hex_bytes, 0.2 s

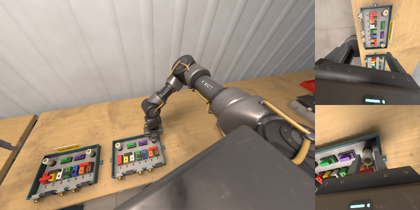R -24 695 321, 0 100 0, 98 0 19, 39. L -506 384 79, 0 100 0, 7 0 100, 110. Base. Head -28 49. Camera 757, 0 75 66, 100 0 0

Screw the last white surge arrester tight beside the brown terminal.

7FE8068038008017F7FFF800800800800800800000800800800800800
